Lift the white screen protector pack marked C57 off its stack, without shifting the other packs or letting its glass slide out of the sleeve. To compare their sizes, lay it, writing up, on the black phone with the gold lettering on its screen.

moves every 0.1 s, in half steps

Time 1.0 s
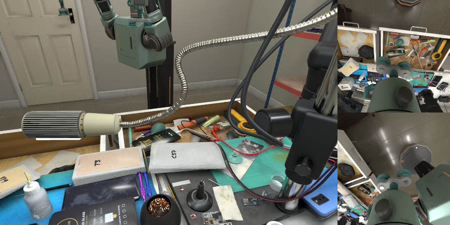C529 R384512500503600498487502599040e394465573 L478516422497600496599503512040e467460496

hold
L503504493500492500500
L509512480500482500500
L514520466500472500500
L519526454499466503500
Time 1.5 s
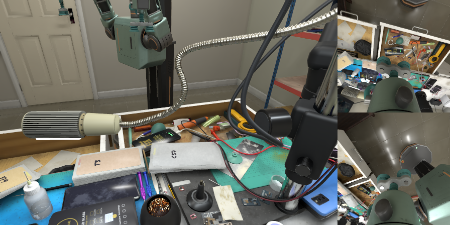C529 R384512500503600498487502599040e394465573 L480519416497600496596504528040e469461492

L522530447499462503500
L524534443498462501500
L527536440498462501500
L526538438498462501500
L524538439498462501500
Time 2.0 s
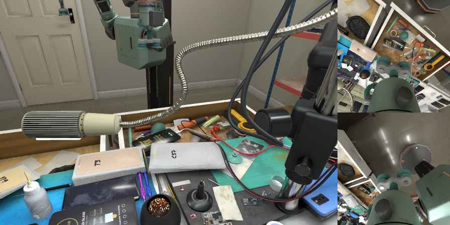C529 R384512500503600498487502599040e394465573 L487529400497600495580505560040e476467479

L525538441498462501500
L525538441498462501500
L525540441498462501500
L526540442498462501500
L526542442498460501500
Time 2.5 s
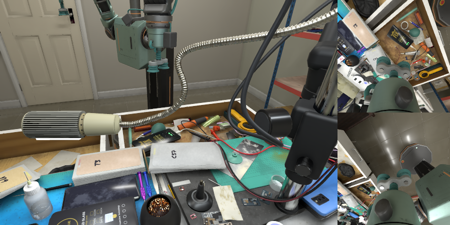C529 R384512500503600498487502599040e394465573 L494539385498600494556506583040e485476465

L523542442498462501500
L523542444498462501500
L523544444498462501500
L523546444498462501500
L524550446498462501500
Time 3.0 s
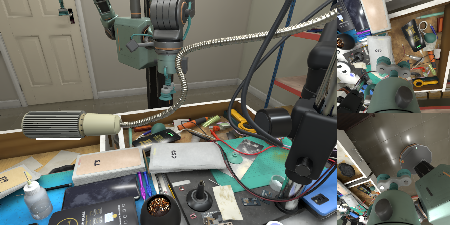C529 R384512500503600498487502599040e394465573 L501553368499600493518507598040e494491452

L522552447498462501500
L520554451498462501500
L519556454498462501500
L516556460498464501500
L514556466498462501500
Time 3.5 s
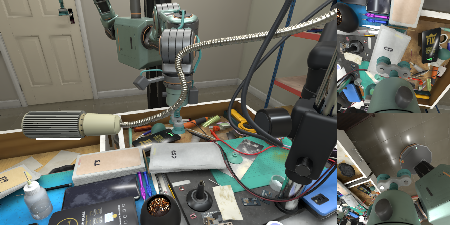C529 R384512500503600498487502599040e394465573 L506568355500600493482507598040e499512442

L511550475498462501500
L507544484498462501500
L502532492498468501500
L501522497500476500500
L500512500500486500500
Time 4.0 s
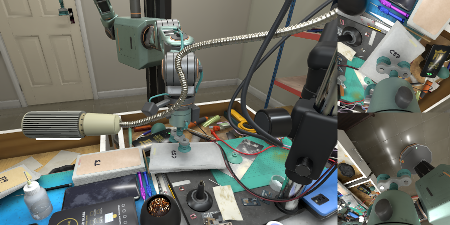C529 R384512500503600498487502599040e394465573 L508578352502600493454507589040e499524439

hold
hold
hold
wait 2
L500498500
hold
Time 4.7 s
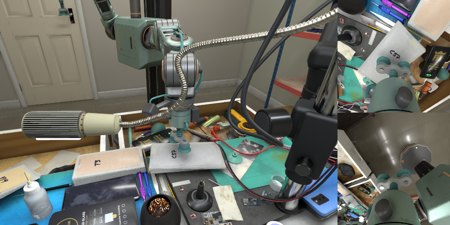C529 R384512500503600498487502599040e394465573 L508578352502600493453507588040e499524439

hold
L498500501500500500460
L500502500
L502506499
L502510499499500498500
L502512499
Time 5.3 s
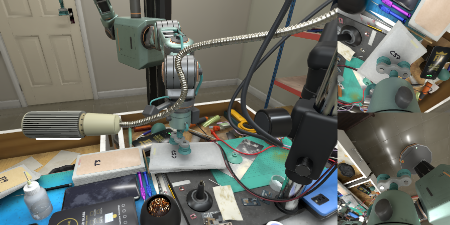C529 R384512500503600498487502599040e394465573 L508579352502600492453508588000e499525438

L502510499
L502510499499500498500
L502510499
L500510500
L500510500
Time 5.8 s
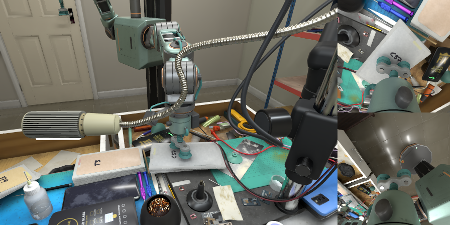C529 R384512500503600498487502599040e394465573 L508582352503600492454509588000e499526438

L500510500
L500510500
L500500500
hold
hold
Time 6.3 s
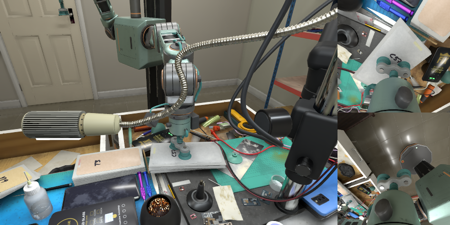C529 R384512500503600498487502599040e394465573 L508583352503600492454508588000e499527438

hold
hold
hold
L500494500
L497490499
L487490501
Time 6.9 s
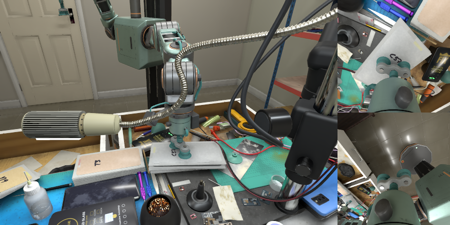C529 R384512500503600498487502599040e394465573 L508582352503600492454509588000e499526438

L474492504
L458492504
L447492509
L448488526
L455486546500496500500
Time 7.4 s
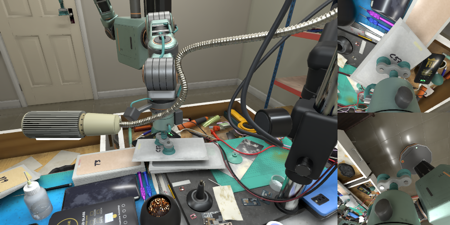C529 R384512500503600499487502599040e394465573 L497580354503600492454509588000e492516440

L466488567501488502500
L473496584504480502500
L478508592505472504500
L481520593505470504500
L485532588505470504500
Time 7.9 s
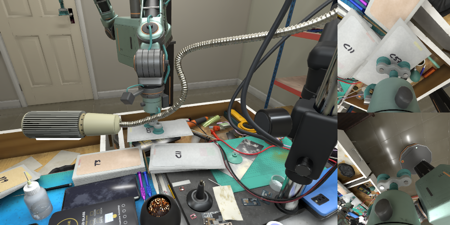C529 R384512500503600498487502599040e394465573 L489581376501600493437506577000e487492452

L487542583505468504500
L491550566505468504500
L494554548505468504500
L497552530504470507500
L499546517503470505500
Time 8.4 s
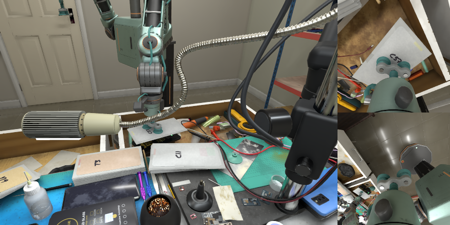C529 R384512500503600498487502599040e394465573 L487594392498600497416500555000e491489454

L500532507502478503500
L499522503501486502500
hold
L500502500
hold
hold
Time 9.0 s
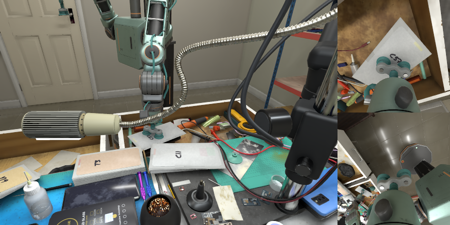C529 R384512500503600498487502599040e394465573 L487600393497600498410498544000e493492452

L498502501
L498508501
L500510500
L500510500
L500510500
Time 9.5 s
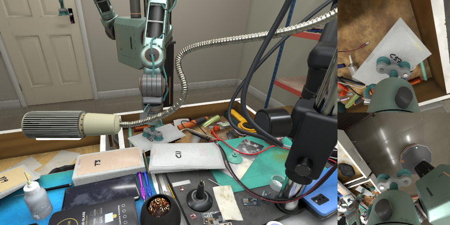C529 R384512500503600498487502599040e394465573 L487602393497600498410498544000e492493451

L500510500
L500510500
L500512500
L500512500
L500500500
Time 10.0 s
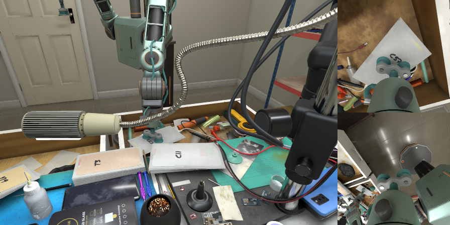C529 R384512500503600498487502599040e394465573 L486604393497600497410498544000e492495450

hold
hold
hold
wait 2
L500500500500500500530
hold
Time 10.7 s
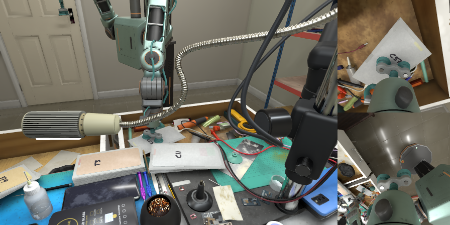C529 R384512500503600498487502599040e394465573 L486604393497600498410498545000e492495450

hold
hold
hold
L501492502
L501484502
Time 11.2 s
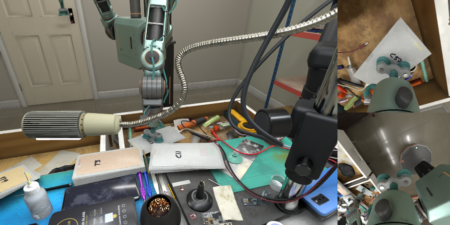C529 R384512500503600498487502599040e394465573 L487603393497600498410498544040e492494450

L500478500491500501500
L500472500478500502500
L498464501469500500500
L498456501465500500500
L500444500463500501500
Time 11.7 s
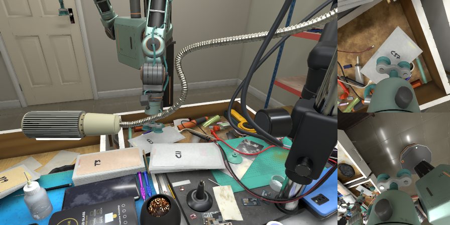C529 R384512500503600498487502599040e394465573 L487593393496596473410508544040e494485457

L500438500465500500500
L500434500465500500500
L500434500463500501500e498456548
L500438500463500501500e480460545
L499442498465500500500e468466540
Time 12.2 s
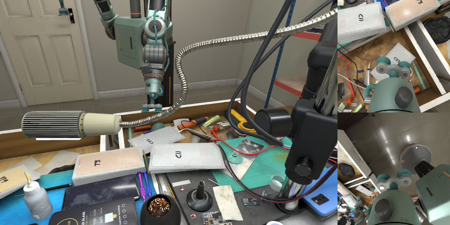C529 R384512500503600498487502599040e394465573 L487577393496584445410521539040e493472470

L499450498465500500500e463474532
L500460500465500500500e462484523
L500470500466500502500e460492515
L500478500471500501500e459500506
L500488500481500500500e472502500
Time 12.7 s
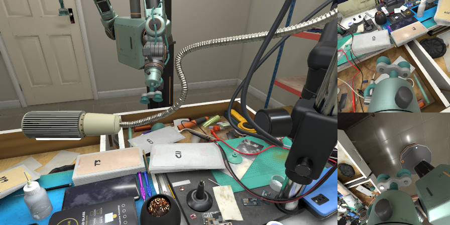C529 R384512500503600498487502599040e394466573 L487567393496562422410531530040e483468476

L498496501e490500499
Le499500498
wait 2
L500500500
hold
L502500499
hold
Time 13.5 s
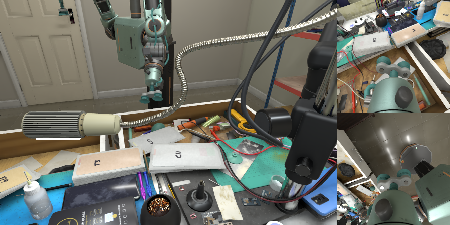C529 R384512500503600498487502599040e394465573 L487566393496560420410533529040e482468475

hold
hold
hold
hold
hold
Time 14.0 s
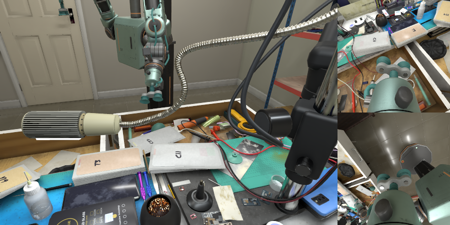C529 R384512500503600498487502599040e394465573 L487566393496560420410533529040e482468475

hold
hold
hold
hold
hold
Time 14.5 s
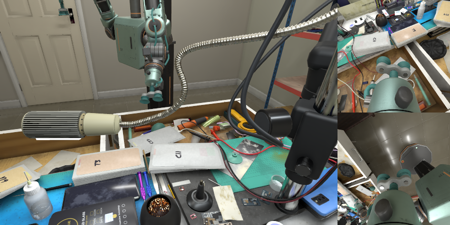C529 R384512500503600498487502599040e394465573 L487566393496560420410533529040e482468475

done
